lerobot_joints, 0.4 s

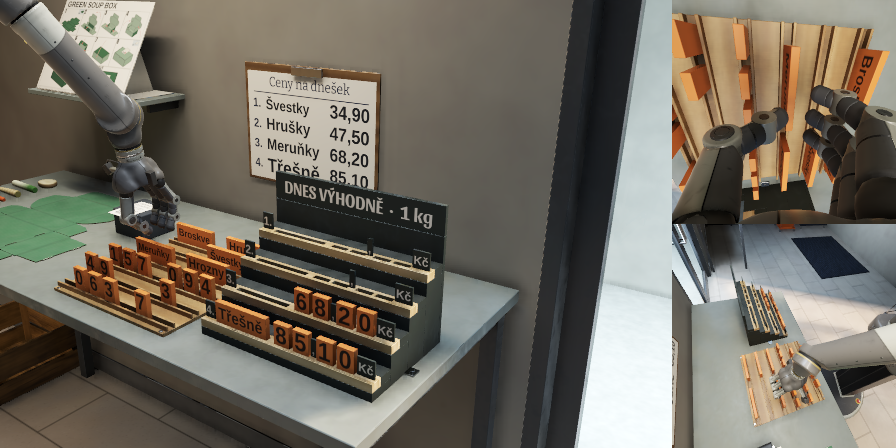R joints -47 45 -38 114 49 34 -54, 575 144 970, 17 4 -98, 96 24 17, 20, tips 0 -7 173, 30 39 178, 0 36 178, -30 37 178. Torso joints 902. Camera -56 -1275 1517, 61 71 -34, 76 -65 0
{"j1.pos": -47.2, "j2.pos": 44.8, "j3.pos": -37.8, "j4.pos": 114.5, "j5.pos": 49.3, "j6.pos": 33.7, "j7.pos": -53.9, "grip.pos": 13, "thumb_x.pos": 0.0, "thumb_y.pos": -6.9, "thumb_z.pos": 172.9, "index_x.pos": 30.3, "index_y.pos": 38.8, "index_z.pos": 177.8, "middle_x.pos": 0.0, "middle_y.pos": 36.3, "middle_z.pos": 178.1, "ring_x.pos": -30.3, "ring_y.pos": 37.2, "ring_z.pos": 178.5, "t1.pos": 902.5}

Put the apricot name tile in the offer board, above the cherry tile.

{"j1.pos": -46.3, "j2.pos": 47.1, "j3.pos": -35.2, "j4.pos": 113.3, "j5.pos": 52.4, "j6.pos": 31.5, "j7.pos": -54.1, "grip.pos": 13, "thumb_x.pos": 0.0, "thumb_y.pos": -7.3, "thumb_z.pos": 173.3, "index_x.pos": 30.3, "index_y.pos": 38.3, "index_z.pos": 178.4, "middle_x.pos": 0.0, "middle_y.pos": 36.6, "middle_z.pos": 178.2, "ring_x.pos": -30.3, "ring_y.pos": 36.9, "ring_z.pos": 178.4, "t1.pos": 901.3}
